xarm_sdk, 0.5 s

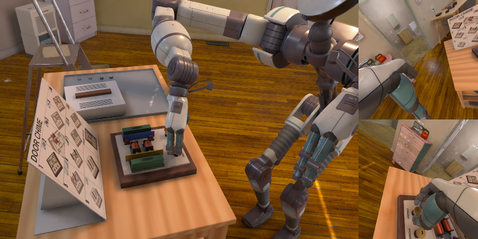R 664 -129 73, 0 -1 -100, 80 60 -1, 28, tips 21 34 153, 34 82 154, 9 82 154. L 617 291 294, 0 0 -100, -100 -9 0, 119, tips 22 14 152, 30 -130 154, 6 -130 154. Base. Camera 1180 470 732, -54 -62 -57, -78 63 5
right.set_servo_cartesian([664.4, -129.4, 73.1, -179.6, 0.2, 127.1])
right.set_gripper_position(199)
right.move_thumb(20.8, 33.7, 152.7)
right.move_index(34.0, 81.8, 154.3)
right.move_middle(9.2, 82.0, 154.4)
left.set_servo_cartesian([617.2, 290.7, 294.3, -179.8, -0.1, -84.9])
left.set_gripper_position(850)
left.move_thumb(21.5, 13.6, 151.9)
left.move_index(29.9, -129.6, 153.6)
left.move_middle(5.8, -130.2, 154.5)
base.move(0.0, 0.0, 0.0)

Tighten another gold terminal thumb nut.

right.set_servo_cartesian([665.4, -131.0, 66.9, -180.1, 0.0, 161.5])
right.set_gripper_position(195)
right.move_thumb(21.0, 33.8, 152.7)
right.move_index(33.6, 82.0, 154.3)
right.move_middle(9.2, 81.8, 154.4)
left.set_servo_cartesian([617.2, 291.1, 294.3, -179.8, -0.1, -84.9])
base.move(0.1, 0.1, 0.0)
